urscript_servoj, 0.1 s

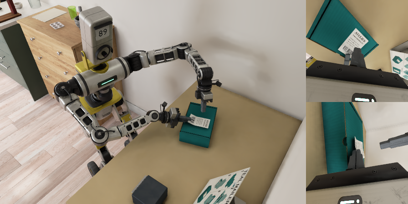R joints 64 -4 -83 80 -160 30 135, 471 273 92, 46 83 -31, 15 27 95, 0. L joints 110 58 -101 85 -79 85 -90, 515 332 165, 17 -11 -98, 87 -44 21, 0. Torso joints 304. Base. Camera 1107 -425 1082, -60 43 -68, 61 79 -3
servoj([1.1105, -0.0670, -1.4487, 1.4004, -2.7861, 0.5160, 2.3497]) # right
rq_move(254) # right
servoj([1.9112, 1.0173, -1.7569, 1.4891, -1.3815, 1.4822, -1.5731]) # left
rq_move(255) # left
set_torso([0.304])
set_base([0.000, 0.000, 0.0000])

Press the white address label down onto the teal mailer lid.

servoj([1.1113, -0.0670, -1.4492, 1.4005, -2.7854, 0.5157, 2.3499]) # right
rq_move(255) # right
servoj([1.8231, 0.9714, -1.7641, 1.3669, -1.4053, 1.4205, -1.8224]) # left
set_base([0.000, 0.000, 0.0001])
